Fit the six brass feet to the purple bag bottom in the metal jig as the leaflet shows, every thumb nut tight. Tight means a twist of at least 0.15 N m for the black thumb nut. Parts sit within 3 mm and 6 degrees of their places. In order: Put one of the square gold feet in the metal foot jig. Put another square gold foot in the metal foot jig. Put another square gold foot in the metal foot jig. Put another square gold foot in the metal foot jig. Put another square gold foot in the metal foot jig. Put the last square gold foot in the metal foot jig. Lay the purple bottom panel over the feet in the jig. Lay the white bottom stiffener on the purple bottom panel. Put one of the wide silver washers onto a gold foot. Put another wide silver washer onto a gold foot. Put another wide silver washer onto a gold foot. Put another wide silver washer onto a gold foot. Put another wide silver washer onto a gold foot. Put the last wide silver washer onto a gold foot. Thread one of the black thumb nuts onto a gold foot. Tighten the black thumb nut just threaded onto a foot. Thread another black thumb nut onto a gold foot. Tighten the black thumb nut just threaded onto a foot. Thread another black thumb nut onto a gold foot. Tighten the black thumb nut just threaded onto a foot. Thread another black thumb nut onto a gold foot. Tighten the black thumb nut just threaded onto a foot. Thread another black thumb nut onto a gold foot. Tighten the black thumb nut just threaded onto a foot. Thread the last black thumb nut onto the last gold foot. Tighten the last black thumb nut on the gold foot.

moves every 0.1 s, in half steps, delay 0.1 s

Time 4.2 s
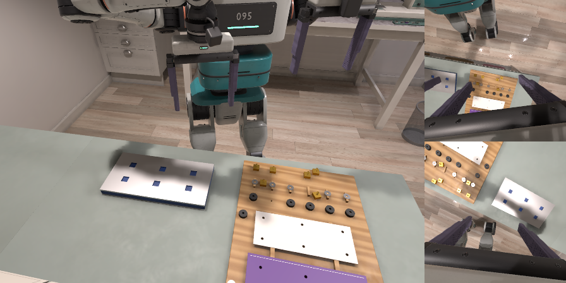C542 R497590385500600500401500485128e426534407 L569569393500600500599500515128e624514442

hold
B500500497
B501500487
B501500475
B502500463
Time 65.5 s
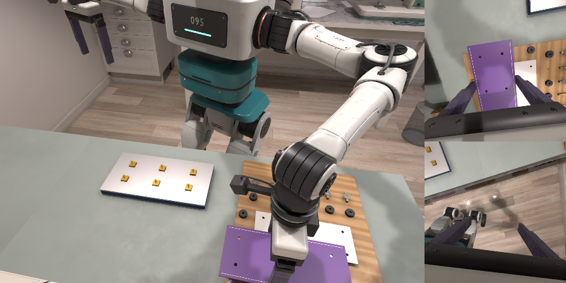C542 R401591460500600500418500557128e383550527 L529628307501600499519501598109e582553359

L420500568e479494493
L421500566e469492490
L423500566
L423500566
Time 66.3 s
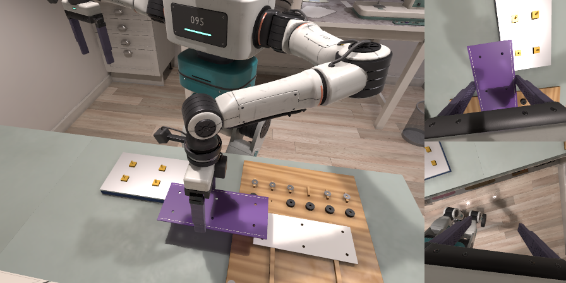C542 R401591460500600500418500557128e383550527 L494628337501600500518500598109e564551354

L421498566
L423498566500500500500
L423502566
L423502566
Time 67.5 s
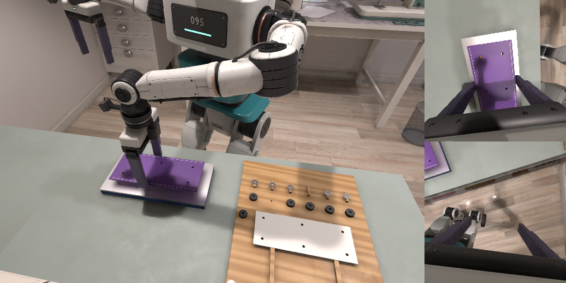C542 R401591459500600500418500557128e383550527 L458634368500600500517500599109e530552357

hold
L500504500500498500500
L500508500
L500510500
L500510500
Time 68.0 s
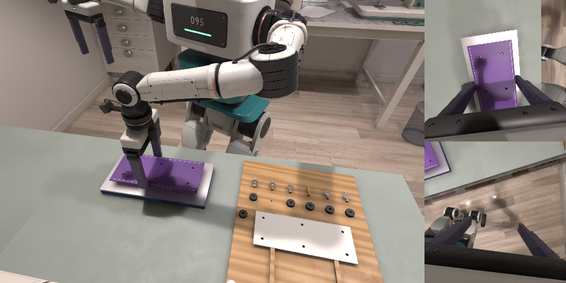C542 R401591460500600500418500557128e383550527 L458635368500600500516500599109e530553357

L500510500
L500508500
L500508500
L500508500
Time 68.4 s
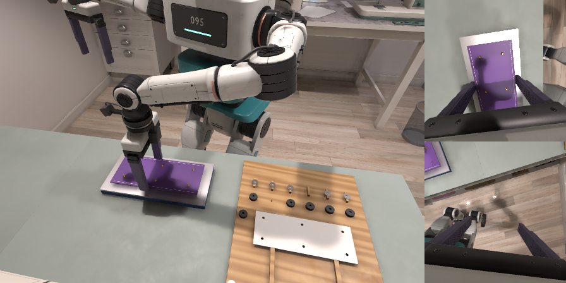C542 R401591460500600500418500557128e383550527 L457638368500600500516500599109e530554357

hold
hold
L500502500500500500511
hold
hold
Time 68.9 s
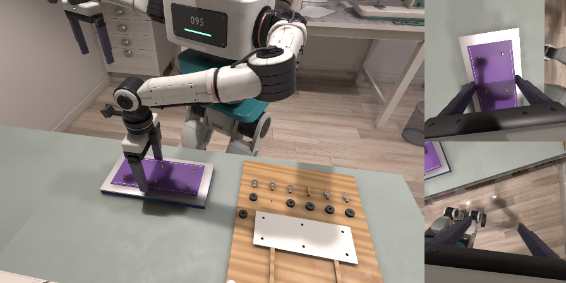C542 R401591460500600500418500557128e383550527 L458638368500600500516500599109e530554357

hold
hold
hold
L500496500
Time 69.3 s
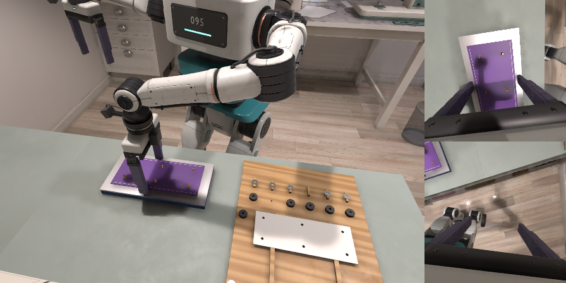C542 R401591460500600500418500557128e383550527 L458639368500600500516500599120e530554357

L500482500
L506466497
L532456484e537468493
L560456472500502500500
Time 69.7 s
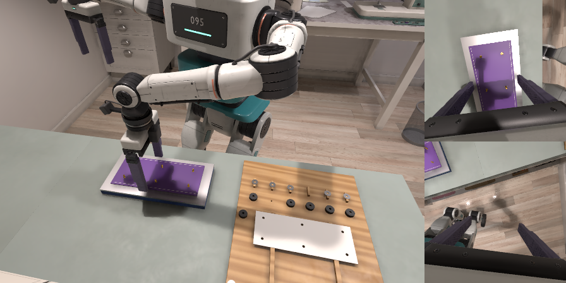C542 R401591460500600500418500557128e383550527 L459634367500600500516500599120e534550356

L582470460
L595488456500500500482
L599498453500500498500
L599500453500502498500
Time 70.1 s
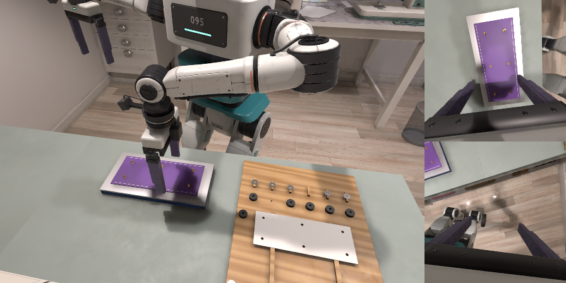C542 R401591460500600500418500557128e383550527 L478628358499600500517501599120e555548354

L597500452
L597502452
L599502455e588500522
L599500453
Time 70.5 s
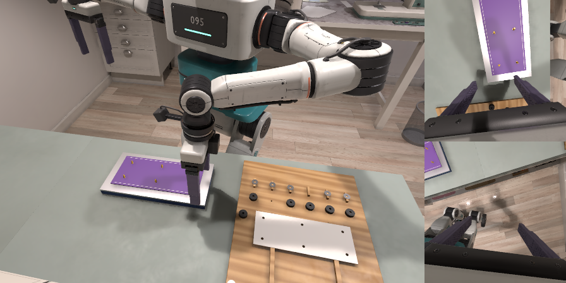C542 R401591460500600500418500557128e383550527 L497628349499600500518501598102e571550355

L597498452500502498500
L599500453
L599500453
L599500453
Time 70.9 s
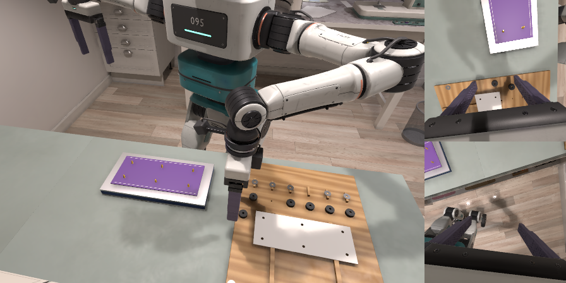C542 R401591460500600500418500557128e383551527 L519628338499600500519500598102e590552362

L597500452
L595504454
L584512459
L567520466500502500500
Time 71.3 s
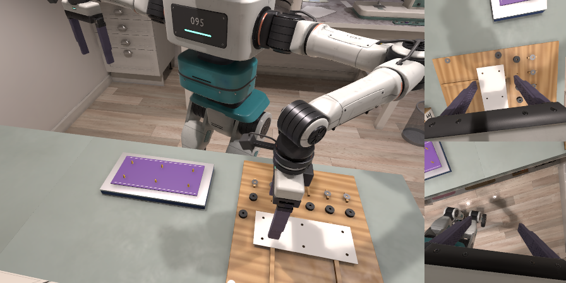C542 R401591460500600500418500557128e383551527 L543629326500600500519500598102e604556371

L539526481
L515526494e502498502
L504516499
hold
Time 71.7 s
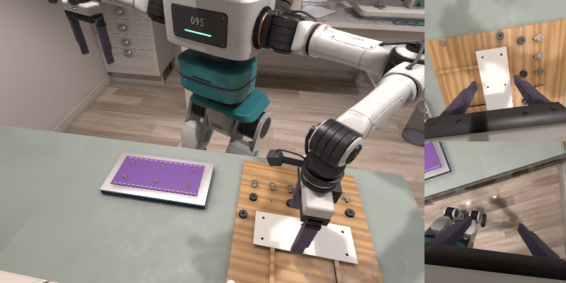C542 R401590459500600500418500557128e383550527 L550634323499600500520500598102e606557373

hold
hold
L500508502
L502518502
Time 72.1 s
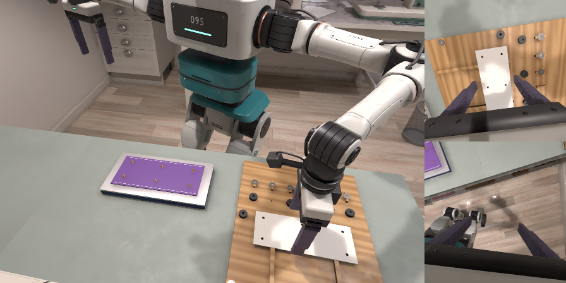C542 R401591460500600500418500557128e383550527 L551634323500600500520500598102e606557373

L502524500
L502524500
L500520500
L500514500
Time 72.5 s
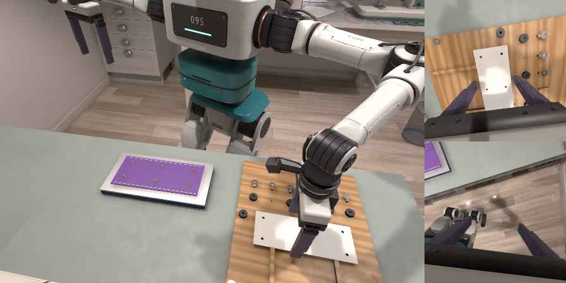C542 R401591460500600500418500557128e383550527 L551640323500600500520500598102e606558372

hold
hold
L500500500500500500482
hold
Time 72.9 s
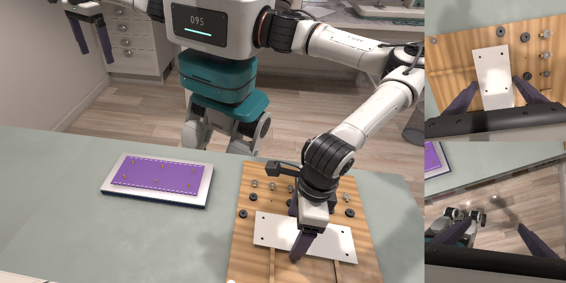C542 R401591460500600500418500557128e383550527 L551641323500600500520500598102e606558372

hold
hold
L500496500
L500484500500500500494
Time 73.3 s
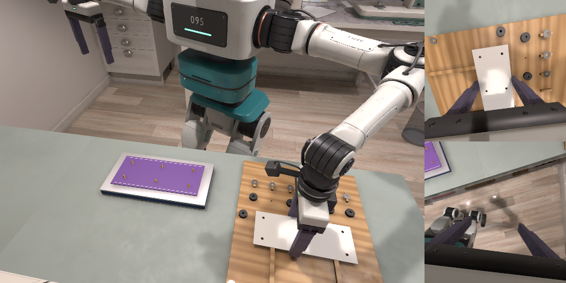C542 R401591460500600500418500557128e383550527 L551641323500600500520500598089e606558372

L496468501
L478450511
L457444521
L431460531
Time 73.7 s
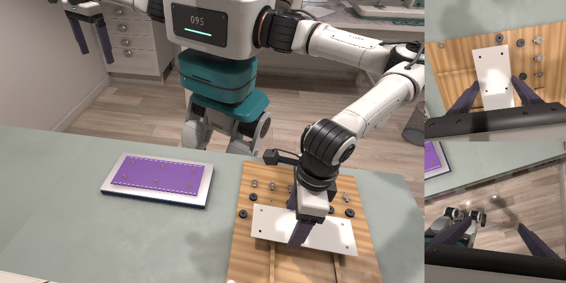C542 R401591460500600500418500557128e383550527 L546631325499600500520501598089e605556372

L414480541500498498500e458480468
L407494544
L407498544
L407500546
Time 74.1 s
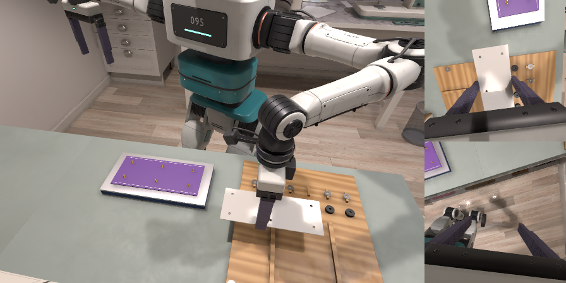C542 R401591460500600500418500557128e383550527 L526628335501600499519500598089e594553364

L405500544
L405500544
L405500544e425484472
L407500544500498502500e421486475
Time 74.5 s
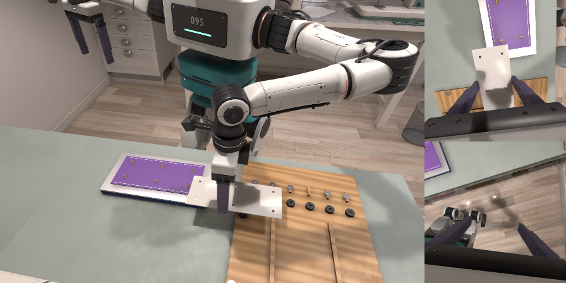C542 R401591460500600500418500557128e383550527 L505628345501600500519500598089e578550357

L407500544e414486481
L405500546e411494484
L405500544e411496490
L407500544
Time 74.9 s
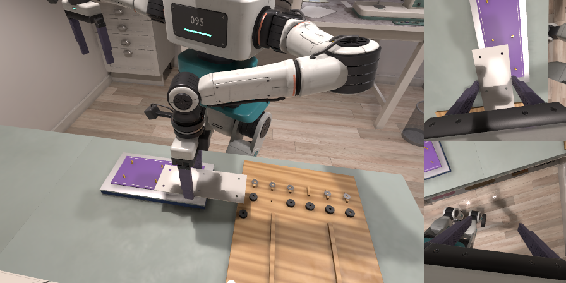C542 R401591460500600500418500557128e383550527 L484628355501600500518500598089e558548354

L408500542
L408502542
L412506541500498502500
L431514533
